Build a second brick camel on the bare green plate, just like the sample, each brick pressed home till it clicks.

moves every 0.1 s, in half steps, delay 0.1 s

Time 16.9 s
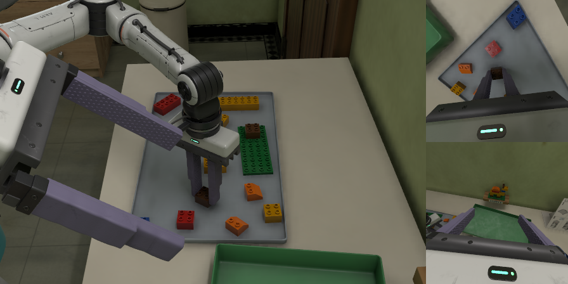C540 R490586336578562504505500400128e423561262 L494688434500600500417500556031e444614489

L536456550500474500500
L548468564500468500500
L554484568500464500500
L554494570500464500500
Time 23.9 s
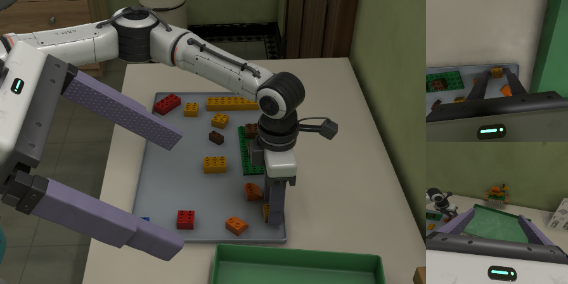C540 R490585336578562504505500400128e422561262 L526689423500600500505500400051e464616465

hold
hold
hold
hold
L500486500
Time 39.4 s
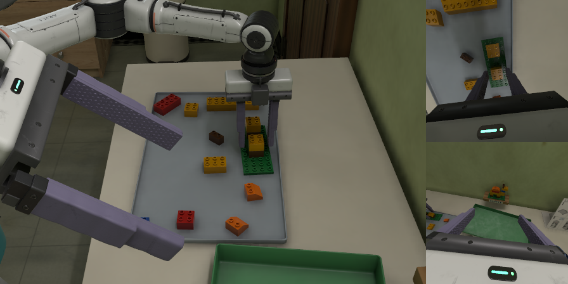C540 R490585336578562504505500400128e422561262 L521684468500600500600500503051e448614486

L496460518500518500500e490478509
L494460537500538500500
L492472554500554500500
R500498500499500498500 L489488565500564500500
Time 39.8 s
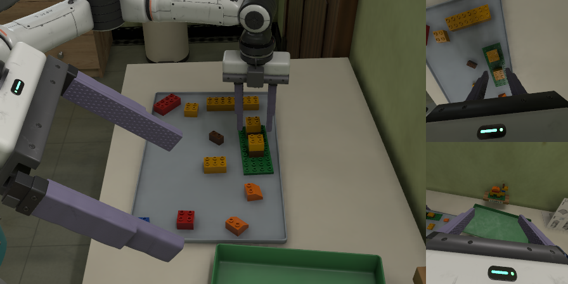C540 R490586336578562504505500400128e422562262 L520676474500600500599500483051e446610487

R500500500 L488498570500568500500
L489502567500570500500
L489504567501570502500
L489504567501570502500
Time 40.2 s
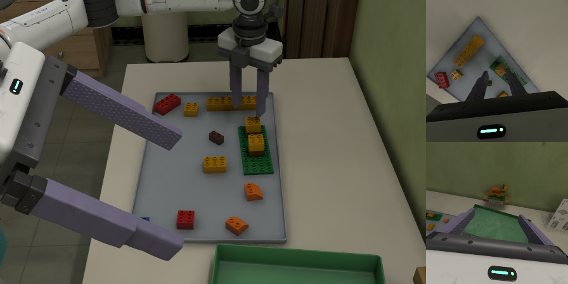C540 R490585336579561503505500400128e422562262 L518675489500600500577500437051e443610490

L489504567500570500500
L489506567502570499500e495496504
L489512567502570499500e496498501
L490518563502566499500e502500499
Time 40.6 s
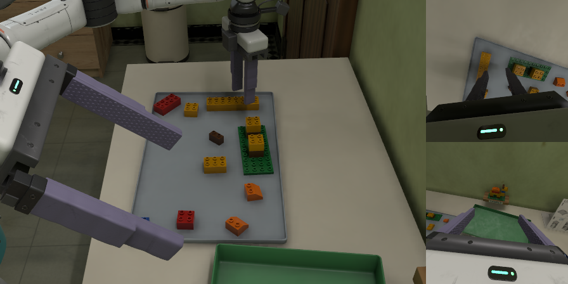C540 R490585336579561503505500400128e422561262 L515676503500600500535500406051e441610491

L493528550500552500500
L497530534500536500500
L496526518502518499500
L499516504502506499500
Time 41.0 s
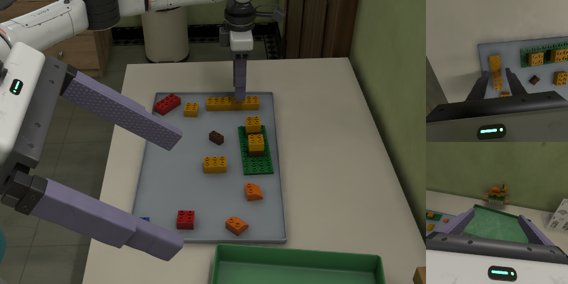C540 R490586336579561503505500400128e422561262 L514682513500600499501499400051e443612490

L500508500
L502504499
hold
hold
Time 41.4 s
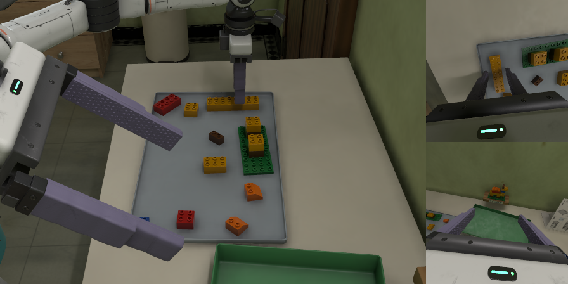C540 R490585336579561503505500400128e422561262 L514684513500600500500500400051e443612490

hold
L502510499
L502522501
L502530499
L500528500500500500471
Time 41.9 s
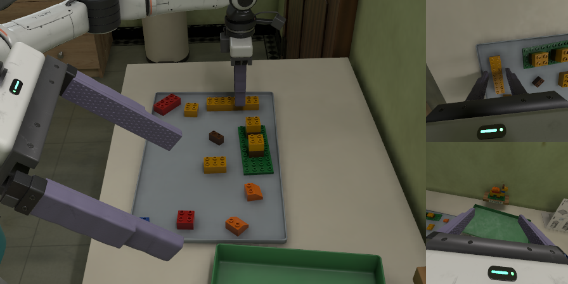C540 R490585336579561503505500400128e422561262 L514686513500600500500500400051e444613489

L500518500
L500508500
hold
hold
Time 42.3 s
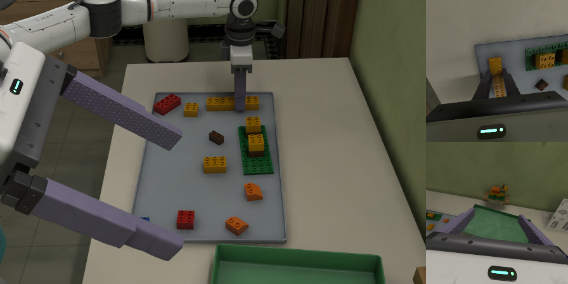C540 R490585336579561503505500400128e422561262 L514690513500600500500500400031e444615489

hold
hold
L500488500
L501470496500494500500
L504450482500478500500
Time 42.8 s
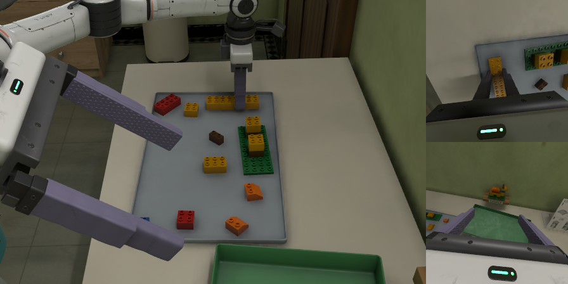C540 R490586336579561503505500400128e422561262 L514689513500600500500500400031e444615489

L506438467500460500500
L508446454500444500500
L509462448500436500500
L509476448498434501500
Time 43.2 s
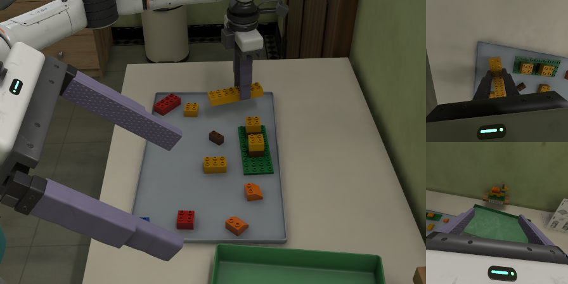C540 R490585336579561503505500400128e422561262 L516677505500600501534501406031e442611490

L510482445498432501500e504490499
L509488444500432500500e505490496
L510490445500432500500e507496496
L509492448498432501500e509498494
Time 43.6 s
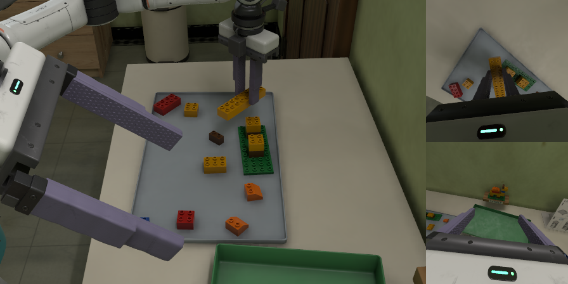C540 R490585336579561503505500400128e422561262 L518673493500600501575501434031e442609490

L510494445498432501500
L510496445500432500500
L509500448500434500500
L507510459498448499500
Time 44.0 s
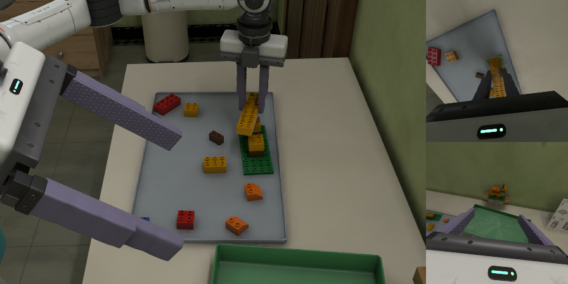C540 R490585336579561503505500400128e422561262 L520672482500600500598500480031e445609488

L505522472498464499500
L503524487500480500500
L501518496
L500510500
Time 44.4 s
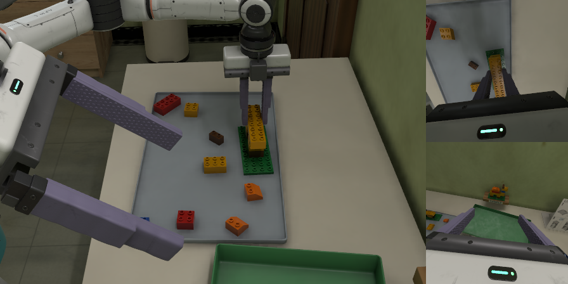C540 R490585336579561503505500400128e422561262 L520676476500600500600500503031e446611487

L500504500
hold
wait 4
L500502500500498500500
L501504502
